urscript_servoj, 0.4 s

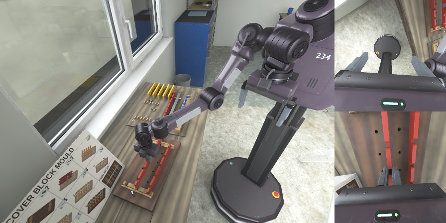R joints 34 7 12 51 20 -85 122, 594 -377 80, -1 0 -100, -42 91 0, 8. L joints 159 4 -126 111 -35 55 -157, 375 -24 479, 0 0 -100, 0 -100 0, 110. Torso joints 854. Base. Camera 845 84 854, -49 -57 -66, -72 69 -5
servoj([0.6004, 0.1204, 0.2179, 0.8816, 0.3427, -1.4882, 2.1235]) # right
rq_move(236) # right
servoj([2.7787, 0.0653, -2.1929, 1.9294, -0.6021, 0.9565, -2.7449]) # left
rq_move(0) # left
set_torso([0.854])
set_base([0.000, 0.000, 0.0000])

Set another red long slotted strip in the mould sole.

servoj([0.6035, 0.1183, 0.2245, 0.8639, 0.3417, -1.4717, 2.1245]) # right
rq_move(255) # right
servoj([2.7781, 0.0651, -2.1939, 1.9286, -0.6019, 0.9567, -2.7458]) # left
set_base([0.000, 0.000, -0.0002])
